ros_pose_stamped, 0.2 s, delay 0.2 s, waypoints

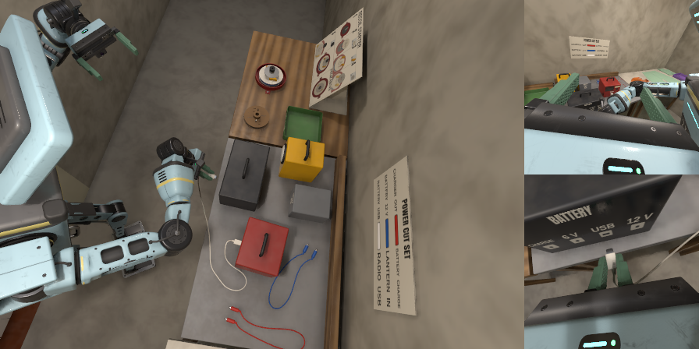R 554 -49 858, 50 -36 -79, -60 -80 -1, 17. L 404 184 1290, 40 -91 -8, -92 -40 -6, 110. Base. Camera 459 -467 1912, 26 30 -92, 90 -43 11
right_pose: {position: {x: 0.5540, y: -0.0485, z: 0.8584}, orientation: {x: 0.897, y: -0.300, z: 0.311, w: 0.097}}
right_gripper: {position: 0.0167}
left_pose: {position: {x: 0.4043, y: 0.1840, z: 1.2900}, orientation: {x: 0.604, y: -0.421, z: 0.578, w: 0.353}}
left_gripper: {position: 0.1100}
base: {forward: 0.0000, left: 0.0000, turn_left: 0.000}

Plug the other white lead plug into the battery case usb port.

right_pose: {position: {x: 0.5636, y: -0.0516, z: 0.8504}, orientation: {x: 0.895, y: -0.306, z: 0.311, w: 0.097}}
right_gripper: {position: 0.0000}
left_pose: {position: {x: 0.4042, y: 0.1841, z: 1.2909}, orientation: {x: 0.605, y: -0.420, z: 0.578, w: 0.353}}
base: {forward: 0.0000, left: 0.0002, turn_left: 0.001}
